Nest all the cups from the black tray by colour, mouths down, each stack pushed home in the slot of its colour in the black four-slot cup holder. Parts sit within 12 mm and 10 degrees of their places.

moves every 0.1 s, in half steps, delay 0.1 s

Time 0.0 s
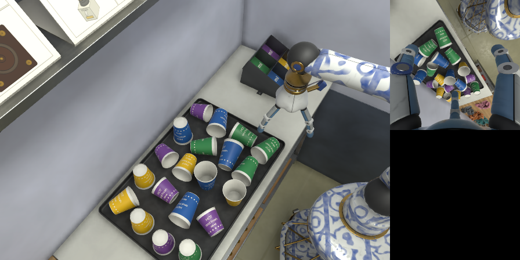C557 R553697385500600500483500401142t500418647i571541647m429541647e622640341

hold
Rt500506500i495497500m505497500
Rt500512500i490494500m510494500
Rt500511500i490494500m510494500
Rt500509499i491495499m509495499
Rt500506500i491495500m509495500
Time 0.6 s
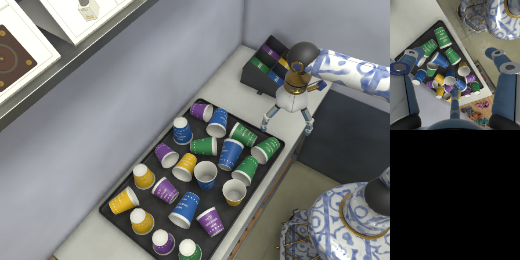C557 R553697385500600500483500401123t500430647i560535647m440535647e622640341

Rt500505500i490495500m510495500
Rt500506500i490494500m510494500
Rt500507500i490494500m510494500
Rt500508500i490494500m510494500
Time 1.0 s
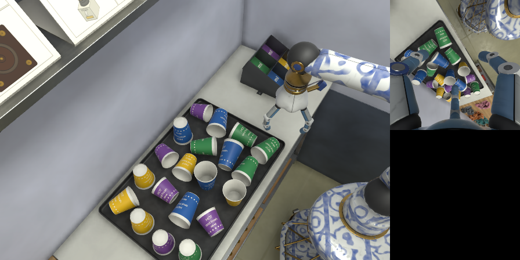C557 R553697385500600500483500401104t500437647i550529647m450529647e622640341

Rt500508500i496498500m504498500
Rt500508500i496498500m504498500
Rt500508500
Rt500498500i497498500m503498500
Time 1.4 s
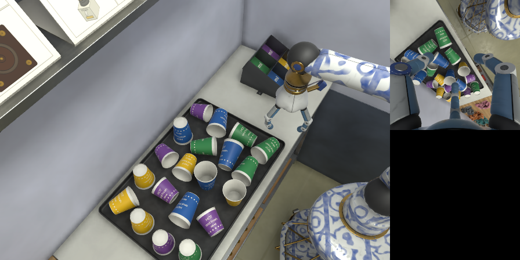C557 R553697385500600500483500401083t500448647i542524647m458524647e622640341

Rt500502500i492495499m508495499
Rt500504500i499500500m501500500
Ri497498499m503498499
Ri503502500m497502500
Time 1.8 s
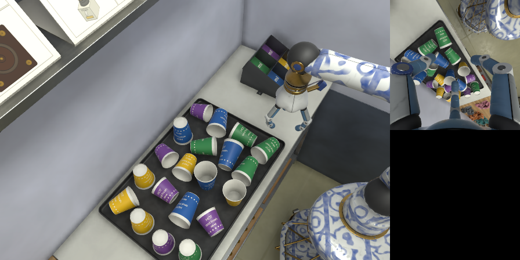C557 R553697385500600500483500401074t500452647i537522647m463522647e622640341

hold
hold
hold
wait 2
R500500500500504500500
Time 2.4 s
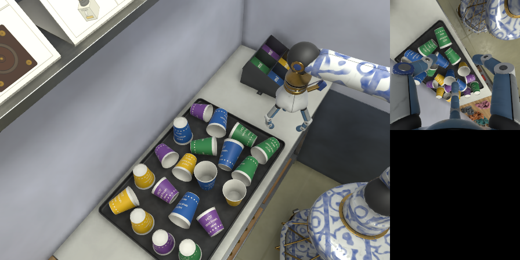C557 R553697385500600500483500401076t500453647i540523646m460523646e622640341

R498502502500512500500
R498504504502520500500
R496506504502526498500
R496508504502534498500
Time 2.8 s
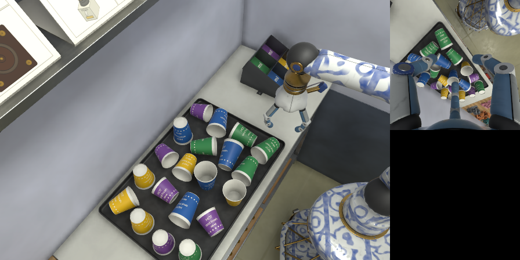C557 R553697385500600500473500404076t500453647i540523646m460523646e621640340

R494510506504542500500
R495510508504548500500
R495512510504554500500
R493516513506562500500
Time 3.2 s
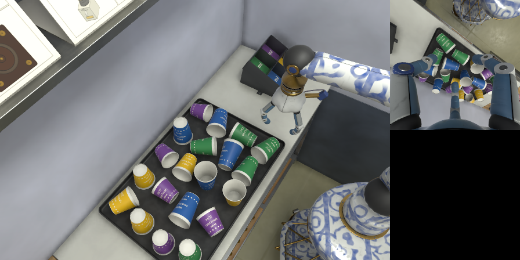C557 R552700387501600502444503417076t500453647i540523646m460523646e619640340

R493518513506568500500
R493520515506572500500
R493524517506578500500
R493528519506584500500
